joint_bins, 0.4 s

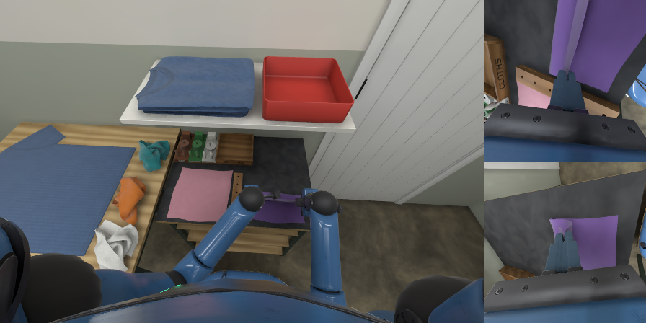R joints 1 -13 125 0 -87 -91, 439 -219 62, 43 0 -90, -90 0 -43, 2. L joints -40 1 111 -16 -92 127, 444 -13 61, 43 -1 -90, -90 0 -43, 2. Torso joints 619. Head 3 54. Camera 103 4 794, 58 3 -81, 5 -100 0

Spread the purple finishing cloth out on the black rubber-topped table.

128 104 129 129 165 128 1 115 111 130 113 149 145 4 128 128 128
